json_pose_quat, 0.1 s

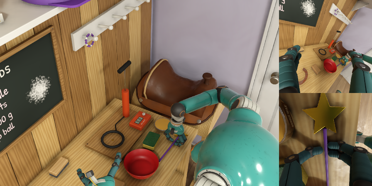R 360 -223 -2, 1 0 -100, -100 7 -1, 10, tips 0 -14 129, 12 13 130, -12 13 130. L 411 340 387, 62 -75 -21, -66 -65 38, 126, tips 0 75 145, 12 -74 147, -12 -74 147. Camera -69 897 1290, 39 -68 -63, -87 -50 0
{"right": {"position": [0.360, -0.223, -0.002], "rotation": [0.004, -0.682, 0.731, 0.000], "gripper": 0.010, "thumb": [0.000, -0.014, 0.129], "index": [0.012, 0.013, 0.130], "middle": [-0.012, 0.013, 0.130]}, "left": {"position": [0.411, 0.340, 0.387], "rotation": [0.375, 0.756, -0.186, 0.503], "gripper": 0.126, "thumb": [0.000, 0.075, 0.145], "index": [0.012, -0.074, 0.147], "middle": [-0.012, -0.074, 0.147]}}

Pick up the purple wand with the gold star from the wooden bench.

{"right": {"position": [0.359, -0.223, -0.005], "rotation": [0.003, -0.682, 0.731, 0.000], "gripper": 0.004, "thumb": [0.000, -0.011, 0.130], "index": [0.012, 0.010, 0.131], "middle": [-0.012, 0.010, 0.131]}, "left": {"position": [0.412, 0.339, 0.387]}}
